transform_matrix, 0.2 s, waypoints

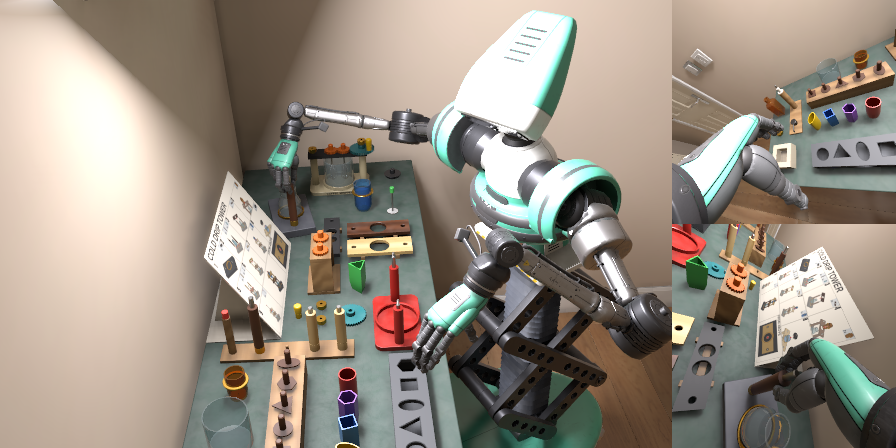R 429 -574 164, -1 -1 -100, 77 63 -1, 17, tips 15 32 124, 24 64 125, 7 65 125, -10 40 61, -21 40 55. L 471 371 309, 0 0 -100, -100 0 0, 96, tips 15 12 123, 21 -106 124, 4 -106 125, -12 -107 122, -28 -104 102. Base. Camera 991 1209 1226, -31 -78 -54, -91 41 -8
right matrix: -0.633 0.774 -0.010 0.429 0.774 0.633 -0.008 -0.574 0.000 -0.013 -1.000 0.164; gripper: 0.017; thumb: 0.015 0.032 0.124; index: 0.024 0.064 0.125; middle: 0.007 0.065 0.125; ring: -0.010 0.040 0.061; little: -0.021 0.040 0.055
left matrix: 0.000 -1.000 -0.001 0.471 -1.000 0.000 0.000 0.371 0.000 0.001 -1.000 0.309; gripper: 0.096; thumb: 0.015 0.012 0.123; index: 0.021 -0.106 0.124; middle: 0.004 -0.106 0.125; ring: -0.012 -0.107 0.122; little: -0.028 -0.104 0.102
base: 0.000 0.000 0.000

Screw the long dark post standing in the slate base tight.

right matrix: -0.314 0.949 -0.012 0.428 0.950 0.314 -0.004 -0.574 0.000 -0.013 -1.000 0.163; gripper: 0.002; thumb: 0.017 0.042 0.121; index: 0.023 0.057 0.123; middle: 0.006 0.058 0.123; ring: -0.010 0.040 0.059; little: -0.021 0.040 0.053
